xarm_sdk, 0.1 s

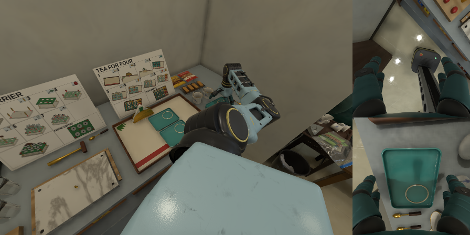R 66 -733 850, 0 0 -100, 84 -54 0, 112, tips 19 -74 126, 19 74 126, -19 74 126, -19 -74 126. L 346 330 1032, 0 0 -100, 22 -98 0, 112, tips 19 66 131, 19 -66 131, -19 -66 131, -19 66 131. Base. Head -67 49. Camera 82 -72 1399, 26 -60 -75, -92 -40 0
right.set_servo_cartesian([66.2, -732.7, 849.9, -179.9, -0.2, 57.1])
right.set_gripper_position(850)
right.move_thumb(18.9, -74.4, 126.1)
right.move_index(18.6, 73.6, 126.5)
right.move_middle(-18.6, 74.4, 126.4)
right.move_ring(-18.6, -74.2, 126.5)
left.set_servo_cartesian([346.0, 330.1, 1031.9, 179.9, 0.0, 12.8])
left.set_gripper_position(850)
left.move_thumb(18.6, 66.1, 131.0)
left.move_index(18.6, -66.1, 131.0)
left.move_middle(-18.6, -66.1, 131.0)
left.move_ring(-18.6, 66.1, 131.0)
base.move(0.0, 0.0, 0.0)
head.move(-66.6, 48.8)

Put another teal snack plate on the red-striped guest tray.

right.set_servo_cartesian([62.5, -740.2, 829.5, -180.1, -0.1, 57.1])
right.set_gripper_position(846)
right.move_index(18.6, 73.4, 126.6)
right.move_middle(-18.6, 74.5, 126.3)
right.move_ring(-18.6, -74.4, 126.0)
left.set_servo_cartesian([346.0, 329.9, 1032.0, 179.9, 0.0, 12.8])
base.move(0.1, 0.0, 0.0)
